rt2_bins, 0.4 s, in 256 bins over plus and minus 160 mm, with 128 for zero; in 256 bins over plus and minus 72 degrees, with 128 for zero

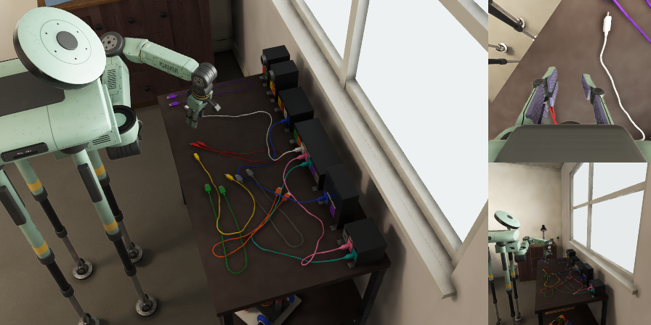R 509 137 81, -16 20 -97, 79 61 0, 43. Base. Camera 270 -1244 1483, 19 61 -77, 95 -32 -3

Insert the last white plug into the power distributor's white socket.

0 128 128 128 128 128 128 163 131 183 128
